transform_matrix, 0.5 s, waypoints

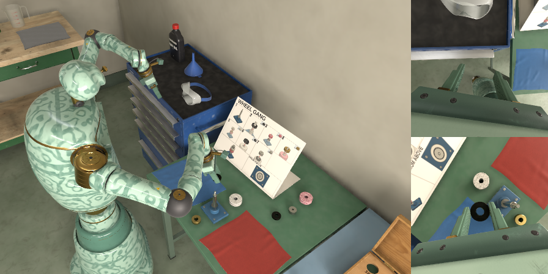R 530 -222 973, 34 -15 -93, -40 -92 0, 38. L 407 280 1099, 33 -1 -94, 0 -100 1, 60. Base. Camera 169 -1062 2050, 25 69 -68, 94 -34 0
right matrix: 0.851 -0.397 0.343 0.530 -0.369 -0.918 -0.146 -0.222 0.373 -0.002 -0.928 0.973; gripper: 0.038
left matrix: 0.945 0.000 0.328 0.407 0.002 -1.000 -0.007 0.280 0.328 0.007 -0.945 1.099; gripper: 0.060
base: 0.000 0.000 0.000

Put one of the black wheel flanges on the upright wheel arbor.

right matrix: 0.642 -0.704 0.303 0.476 -0.640 -0.710 -0.293 -0.272 0.421 -0.006 -0.907 1.003; gripper: 0.027
left matrix: 0.944 0.000 0.329 0.407 0.002 -1.000 -0.007 0.281 0.329 0.007 -0.944 1.099
